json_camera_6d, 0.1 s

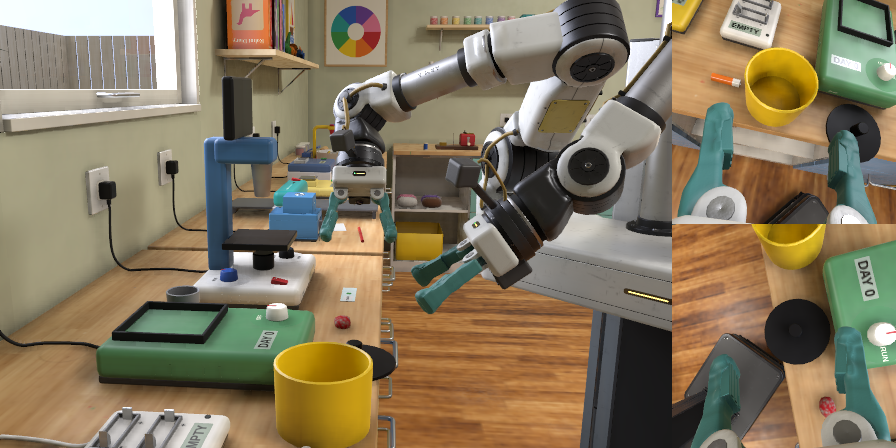R 30 12 842, -3 93 -38, -100 -1 5, 72. L 95 64 649, -80 57 18, 7 -21 97, 72. Camera 365, 1 -98 -21
{"right": {"position": [0.030, 0.012, 0.842], "rotation": [-0.044, -0.379, -0.925, -0.999, -0.014, 0.053], "gripper": 0.072}, "left": {"position": [0.095, 0.064, 0.649], "rotation": [-0.597, -0.792, -0.131, 0.071, -0.214, 0.974], "gripper": 0.072}}

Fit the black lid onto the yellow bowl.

{"right": {"position": [0.030, 0.035, 0.847], "rotation": [-0.043, -0.379, -0.925, -0.999, -0.014, 0.053], "gripper": 0.072}, "left": {"position": [0.094, 0.087, 0.655], "rotation": [-0.596, -0.792, -0.133, 0.071, -0.216, 0.974], "gripper": 0.072}}
